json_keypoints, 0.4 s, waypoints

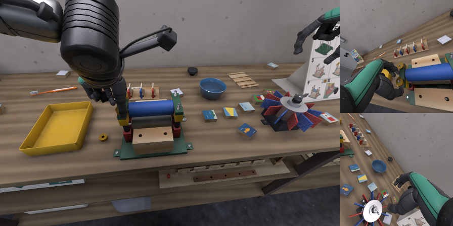R 498 -454 243, 0 0 -100, 91 42 0, 57, tips 15 11 125, 24 82 126, 6 83 126, -10 40 66, -21 40 59. L 431 79 155, 1 0 -100, -90 -43 -1, 40, tips 14 -19 125, 24 -74 126, 6 -75 125, -10 -40 66, -22 -39 59. Base. Head -7 36. Camera 162 -11 394, 69 -10 -71, -12 -99 2
{"right": {"points": [497.8, -454.5, 363.1, 463.1, -470.4, 243.0, 533.0, -438.0, 243.2], "thumb": [15.2, 10.8, 124.6], "index": [23.7, 82.4, 125.6], "middle": [6.3, 83.2, 125.5], "ring": [-10.0, 40.3, 66.0], "little": [-21.2, 39.6, 59.2]}, "left": {"points": [430.1, 79.1, 274.6, 404.3, 66.4, 154.2, 458.4, 92.5, 154.9], "thumb": [14.5, -19.3, 124.7], "index": [24.1, -74.2, 125.8], "middle": [6.2, -74.6, 125.4], "ring": [-9.8, -40.3, 65.8], "little": [-21.6, -38.7, 59.5]}, "base": [0.0, 0.0, 0.000], "head": [-0.121, 0.621]}

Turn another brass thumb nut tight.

{"right": {"points": [497.4, -454.3, 363.1, 462.8, -469.7, 242.9, 533.0, -438.0, 243.4], "thumb": [15.4, 10.5, 124.5], "index": [24.6, 82.1, 125.6], "middle": [6.3, 83.4, 125.5], "ring": [-10.0, 40.3, 65.5], "little": [-21.8, 39.5, 59.4]}, "left": {"points": [430.6, 76.4, 274.6, 411.0, 55.0, 154.3, 451.4, 100.0, 154.9], "thumb": [14.6, -18.9, 124.7], "index": [24.1, -74.8, 125.6], "middle": [6.4, -74.8, 125.3], "ring": [-9.9, -40.3, 65.9], "little": [-21.4, -38.7, 59.5]}, "base": [0.6, 0.4, 0.000], "head": [-0.123, 0.621]}
